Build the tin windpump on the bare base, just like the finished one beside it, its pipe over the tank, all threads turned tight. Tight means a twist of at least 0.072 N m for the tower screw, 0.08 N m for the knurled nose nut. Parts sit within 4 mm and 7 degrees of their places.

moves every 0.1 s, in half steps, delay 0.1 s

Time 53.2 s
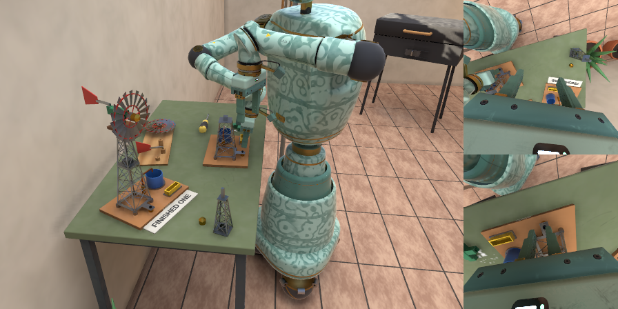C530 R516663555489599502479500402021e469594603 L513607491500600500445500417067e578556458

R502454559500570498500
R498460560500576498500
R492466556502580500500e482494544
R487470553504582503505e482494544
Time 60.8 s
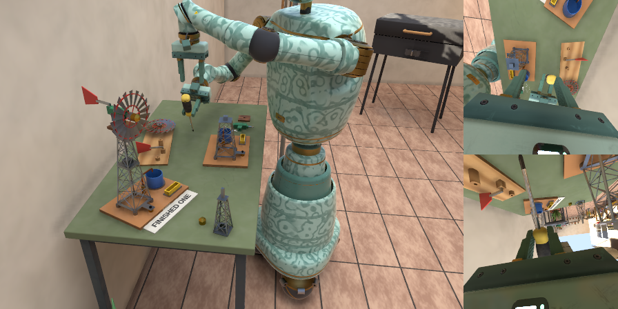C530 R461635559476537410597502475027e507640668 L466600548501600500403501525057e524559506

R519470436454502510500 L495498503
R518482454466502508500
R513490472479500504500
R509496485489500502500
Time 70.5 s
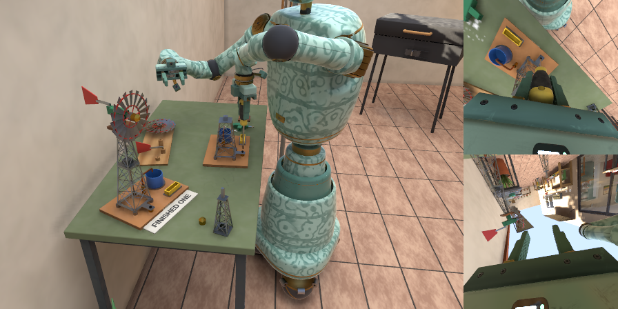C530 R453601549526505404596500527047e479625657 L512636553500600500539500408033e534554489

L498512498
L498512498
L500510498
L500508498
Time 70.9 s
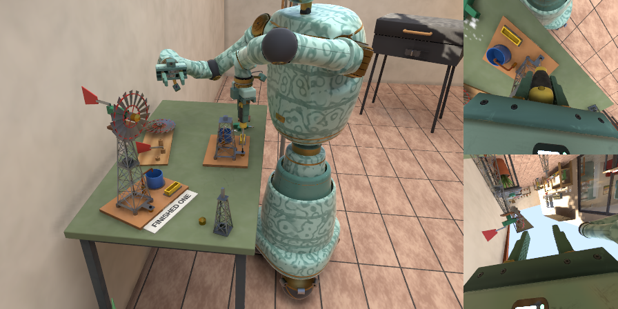C530 R453601549526505404596500527047e479625657 L511638553500600500539500408033e533556489

hold
R500500498
hold
L500508500498498500500
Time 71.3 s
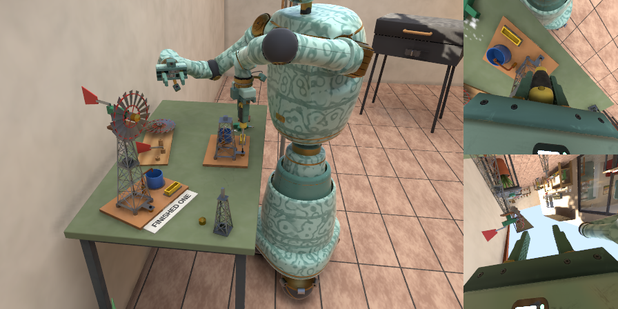C530 R453601549526505404596500527047e479625656 L511638553500600500539500408033e533556488

hold
hold
L502508498500546500500
L504508499500594500500
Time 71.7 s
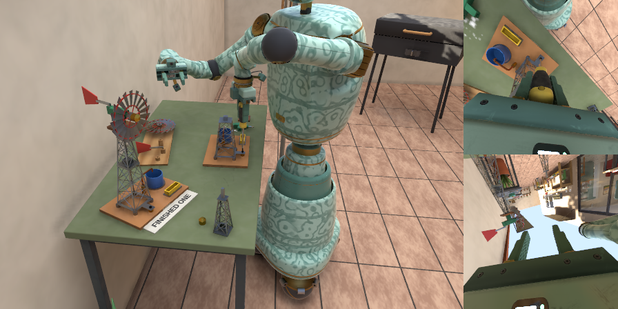C530 R453601549527505404596500527047e479625656 L511638553500600500529500404033e533556488

L502508498500614500500
L503508496500614498500e501550484
L501508496500616498500e500552486
L501508496500616498500e502550486
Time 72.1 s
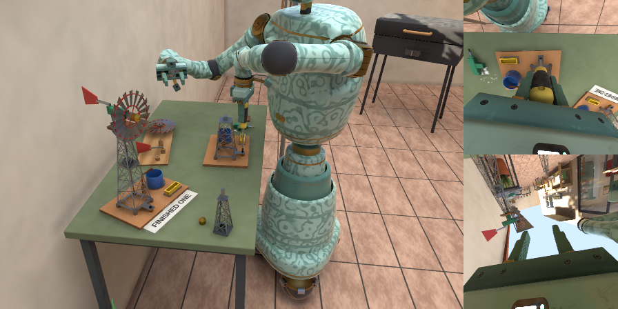C530 R453601549526505404596500527047e479625657 L511638553500600500449500414033e534565485

L501508496498616500500e502546490
L500508498498616500500e501544492
L500506498498616500500e501542496
L498506498500614500500
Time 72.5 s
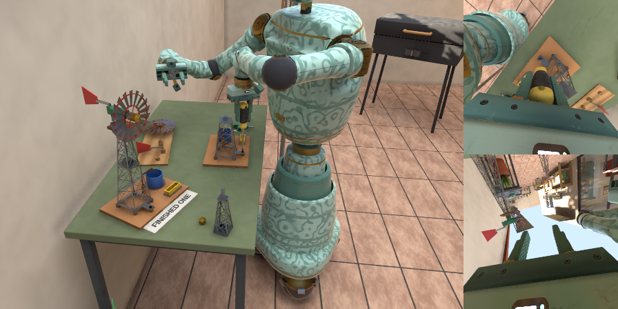C530 R453601549526505404596500527047e479624656 L511638553500600500402500480033e534574484

L498506498500614500500
L498506498500616500500
L500506498500616500500e504548501
L500506500500614500500
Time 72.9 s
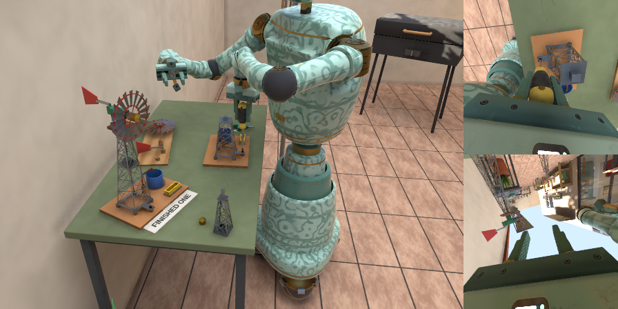C530 R453601549526505404596500527047e479624656 L511638553500600500419500559033e535582483

L500506500500614500500
L500506500500616500500e503546507
L500508500500616500500
L500508500500616500500
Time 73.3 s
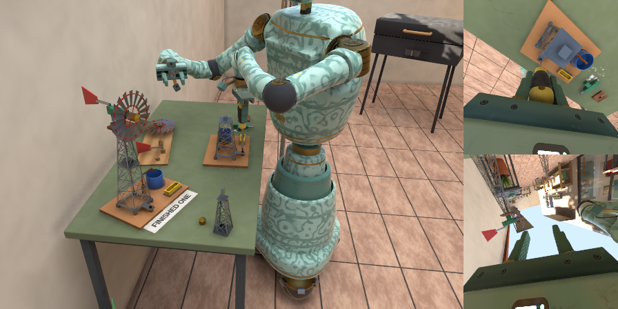C530 R453601549526505404596500527047e479625656 L511638553500600500489500599033e535590484

L500508500500614500500e508548510
L500508500500614500500e508550512
L500508500500616500500e508550514
L500508498500608500500e508546514
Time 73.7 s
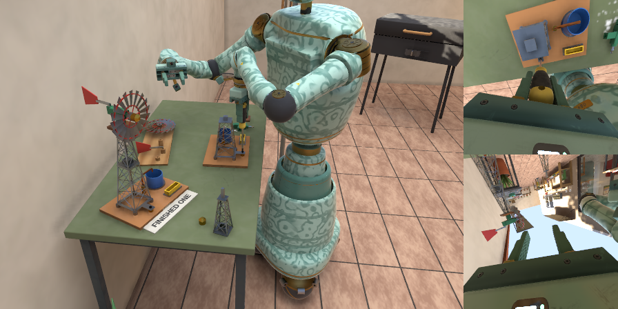C530 R453601549527505404596500527047e479625656 L511638553501600500566499575033e536598486

L500508498500568502500
L500508498500528502500
hold
hold
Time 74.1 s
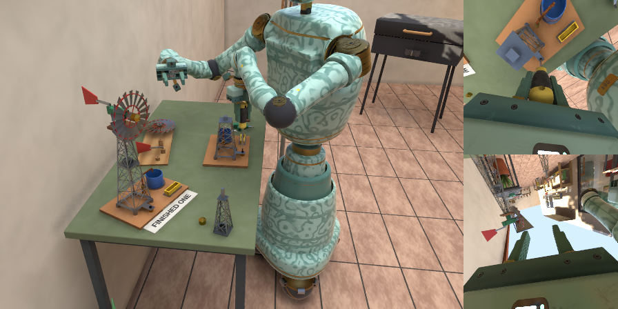C530 R453601549527505404596500527047e479625656 L511638553500600500586500552033e537602487

L500498500500492502500
L502490500500478502500
L502488498500440502500
L500492498500404500500e494458489
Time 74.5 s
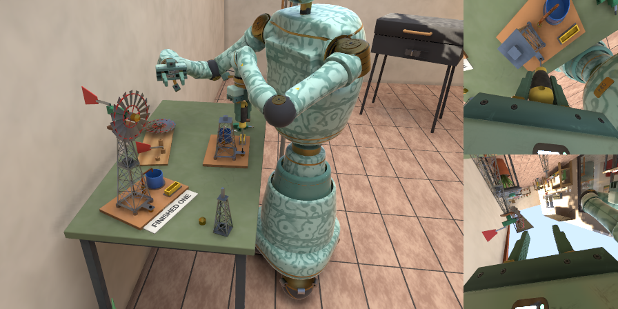C530 R453601549527505404596500527047e479625656 L511637553500600500573500568033e536598486

L500496498500384500500e496458489
L500498498500380500500
L502498498500382500500
L502498498498382500500e495458493
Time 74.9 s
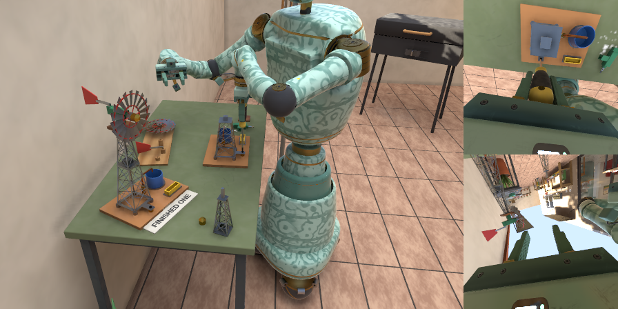C530 R453601549527505404596500527047e479625656 L511637553500600500497500600033e535589484

L502498498498380500500
L502498498500380502500
L502498498500382502500
L502498500500382500500e498460500
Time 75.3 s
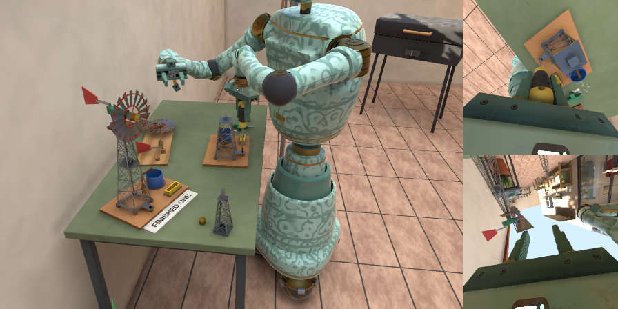C530 R453601549527505404596500527047e479625656 L512637552499600500422499562033e535579483

L502498500500380500500
L502500500500380500500
L504500501500382500500
L502498502500382500500e497460508
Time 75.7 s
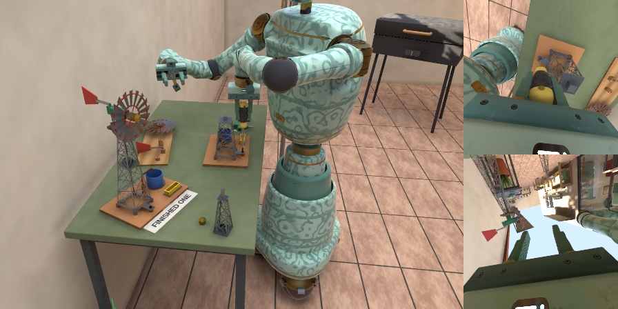C530 R453601549527505404596500527047e479624656 L512637552499600500402499481033e534570483

L502498502500380500500
L502498502500380500500
L502498502500382500500
L502498502500382500500e500462512
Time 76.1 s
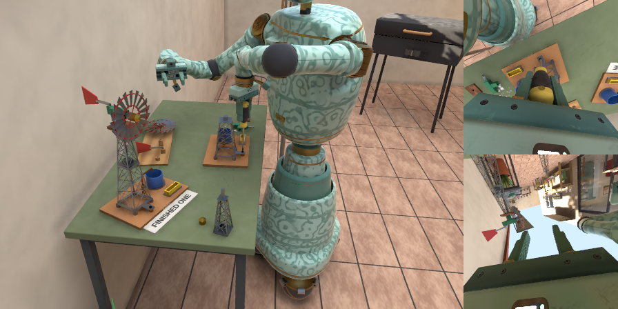C530 R453601549527505404596500527047e479625656 L512637553500600500451500413033e534561486

L500498502500380500500
L500498502500380500500
L497498504500380500500
L498500502500388500500
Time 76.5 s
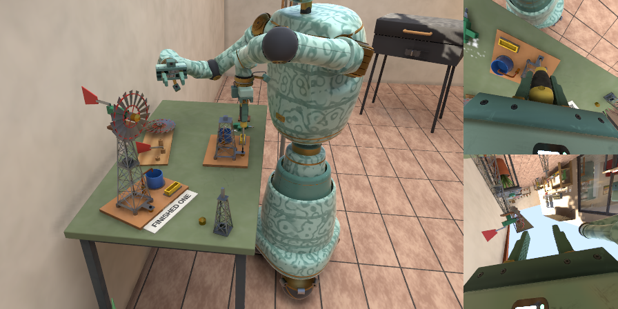C530 R453601549527505404596500527047e479624656 L512637553500600500536500407033e534552490

L500506502500430500500
L502510500500474500500
hold
hold
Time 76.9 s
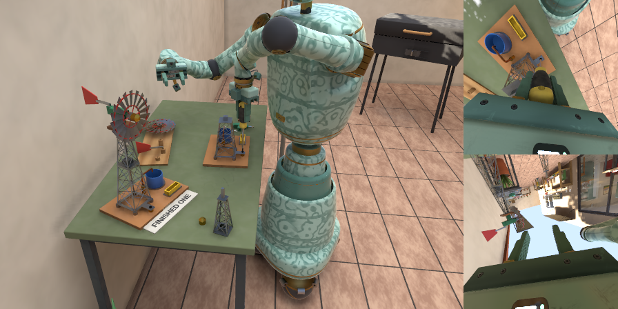C530 R453601549527505404596500527047e479624656 L512638553500600500563500423033e533549492

L502502500500546500500
L502504498500590500500e497544481
L502504498502610498500
L503504496502612498500
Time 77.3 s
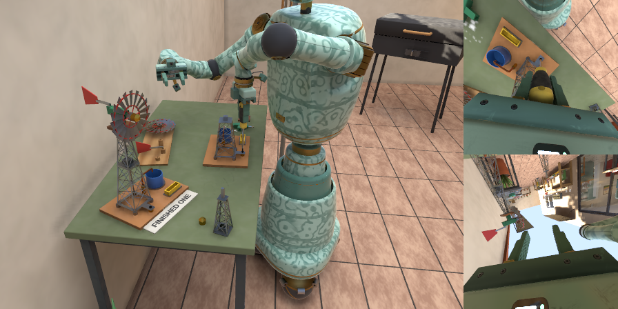C530 R453601549526505404596500526047e479625657 L512638553500600500518500402032e533555489

L503504496500614500500
L503504496500614500500
L503504496500614498500
L503504496500614498500
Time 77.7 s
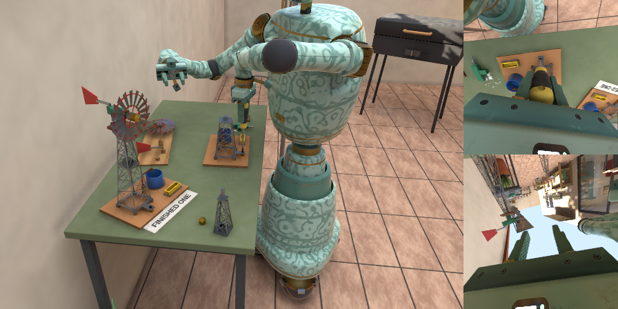C530 R453601549526505404596500526047e479624657 L512638553500600500441500419032e534563485

L503502496500614500500e502546490
L502502498498614500500
L500502498498612500500
L500502498500612498500
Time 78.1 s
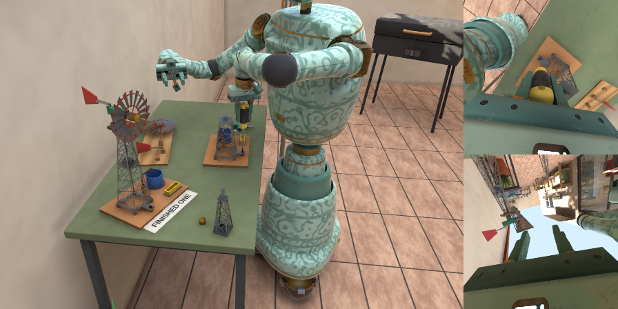C530 R453601549526505404596500527047e479625656 L512638552499600500401499487033e534571484

L500502498500614498500e503548494
L500502498500614498500
L500502498500614498500
L502502500500614498500
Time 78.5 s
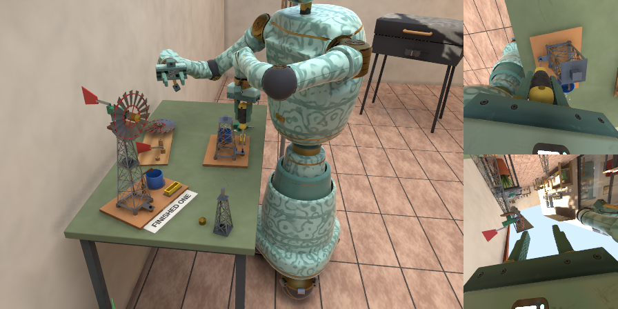C530 R453601549526505404596500526047e479625656 L511638552500600501422499563032e535580483

L502502500500614500500
L502502500498612500500e503546505
L502502500498612498500
L500502500498612498500
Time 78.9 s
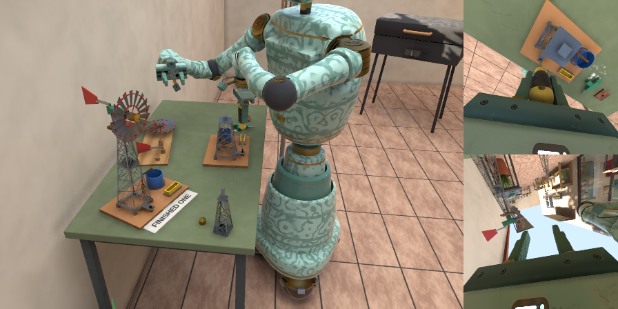C530 R453601549526505404596500527047e479625657 L511638553499600500492500600033e535588484

L502502500500612498500
L502502500500612500500
L502502502500612500500e506546511
L502502502500606498500
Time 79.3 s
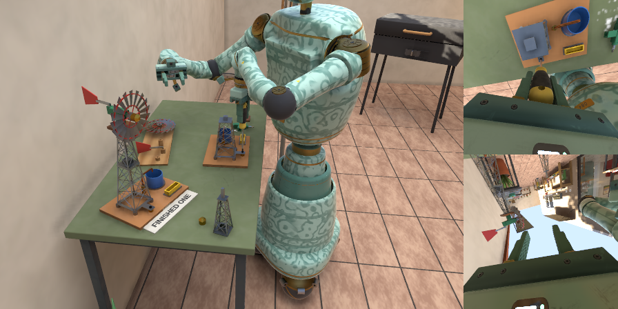C530 R453601549527505404596500527047e479625656 L511638553500600500566500575033e536596485

L502502502500568498500
L502502500502526500500
hold
hold
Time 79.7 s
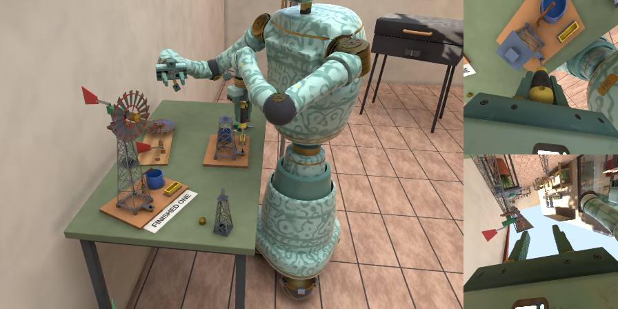C530 R453601549527505404596500527047e479625656 L511638553499600500586500552032e537599486

L500496500500492498500
L500490500500478500500
L502488498500440500500
L500492498500404500500e495464491
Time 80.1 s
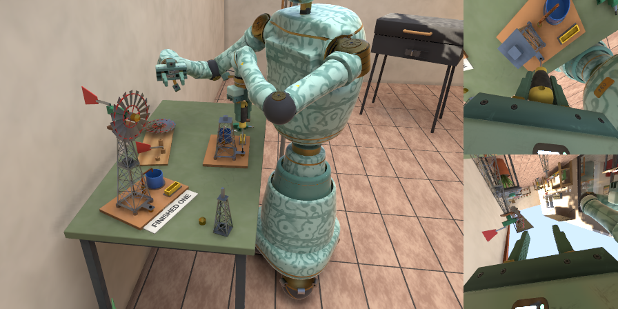C530 R453601549527505404596500527047e479625656 L511637553500600500573500568032e536596485

L500498498500386500500e497462491
L500500498500382500500
L501498496498380502500
L503498496498380500500e495456495
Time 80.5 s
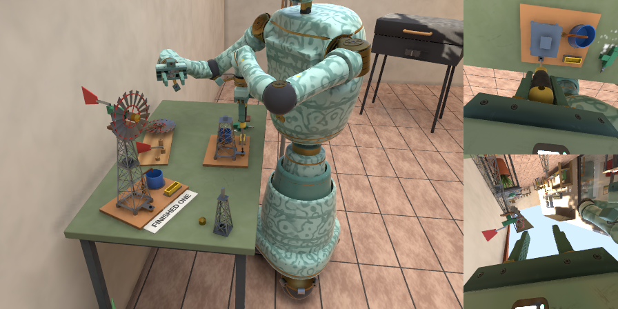C530 R453601549527505404596500527047e479624656 L511637552500600500497500600033e535586483

L502498498500382500500
L502498500500382500500
L502498500498380502500e496458501
L504498501498380500500
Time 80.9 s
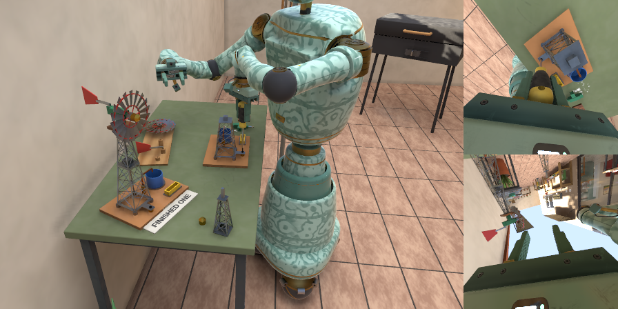C530 R453601549527505404596500527047e479625656 L512637552500600500422500562033e534578483

L504498501500382500500
L502498500500382500500
L502498502500380500500e499460506
L502498502498380500500
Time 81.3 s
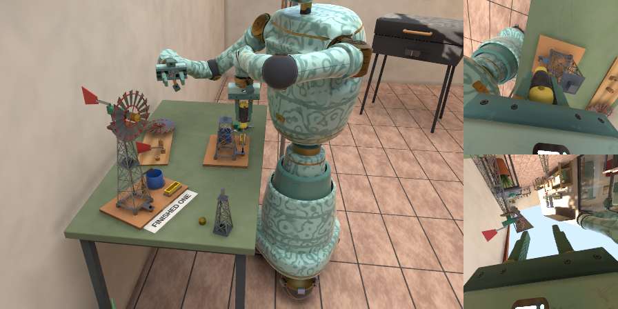C530 R453601549526505404596500527047e479625656 L512637552500600500402500481032e534569484

L502498502498380500500
L502498502500382502500
L500498502500382502500e500462510
L500498502500380500500
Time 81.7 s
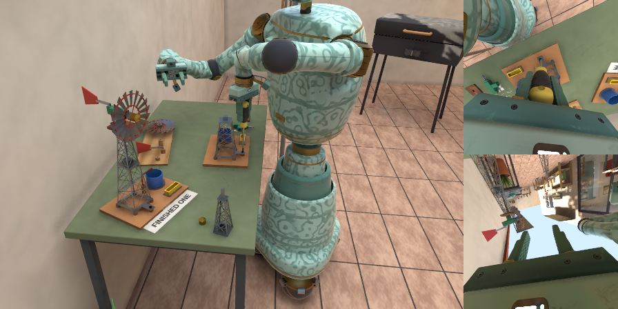C530 R453601549527505404596500527047e479625656 L512637553500600500451500413032e534560487

L499498504500380500500
L499498504500380500500
L500498502500382500500
L498500500500390500500
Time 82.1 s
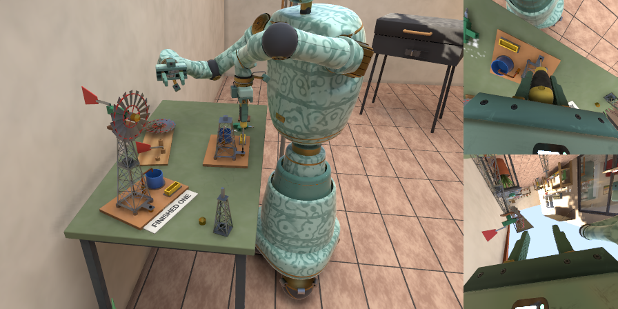C530 R453601549527505404596500527047e479625656 L512637553500600500536500407032e534550491

L498504500500428500500
L500510502
hold
L502502500
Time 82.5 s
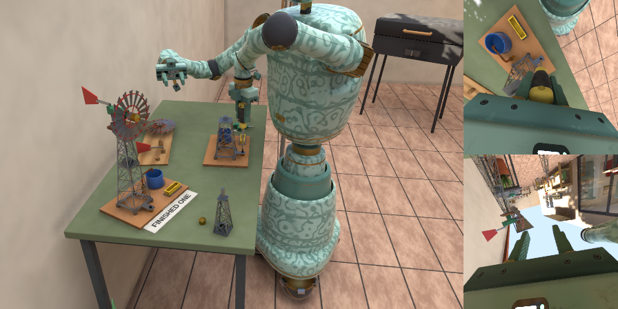C530 R453601549527505404596500527047e479625656 L511638553500600500563500422032e533547494

L502502500500500500500
hold
hold
L502502500500546500500e497530483
L504502499502592500500
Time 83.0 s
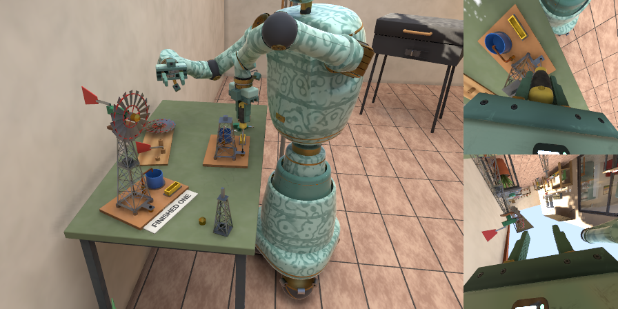C530 R453601549527505404596500527047e479624656 L511638553500600500561500421032e533549493

L505502497502612498500
L503502496500612498500
L502502498500612498500
L502502498500612500500
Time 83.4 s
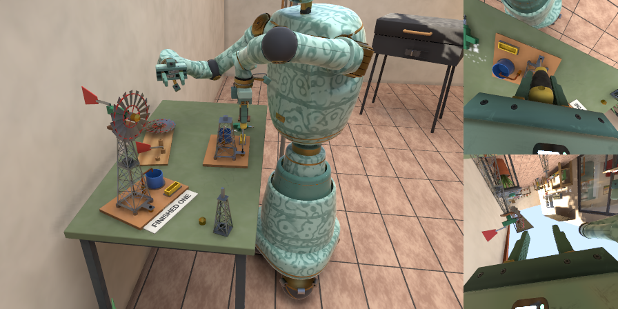C530 R453601549526505404596500527047e479624657 L512638553500600500487500401032e533558488

L505502497500612500500
L503502496500612500500
L503502496498612498500
L501502496498612498500
